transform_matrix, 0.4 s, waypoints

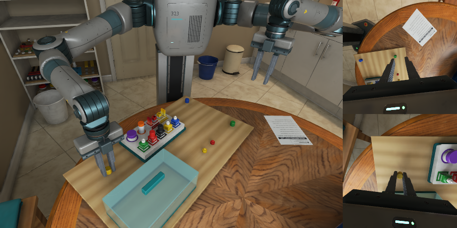R 681 -371 815, 0 0 -100, -53 85 0, 20. L 481 224 1010, 0 0 -100, 77 64 0, 36. Camera 1129 -252 1382, -78 15 -61, 17 99 3
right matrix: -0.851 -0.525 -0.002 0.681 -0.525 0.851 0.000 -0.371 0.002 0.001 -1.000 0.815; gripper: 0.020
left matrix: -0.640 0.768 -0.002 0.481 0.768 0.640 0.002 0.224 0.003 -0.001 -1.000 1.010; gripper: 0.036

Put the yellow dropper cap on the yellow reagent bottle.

right matrix: -0.251 -0.968 -0.003 0.630 -0.968 0.251 0.002 -0.307 -0.001 0.004 -1.000 0.879; gripper: 0.010
left matrix: -0.640 0.768 -0.002 0.481 0.768 0.640 0.002 0.224 0.003 0.000 -1.000 1.010
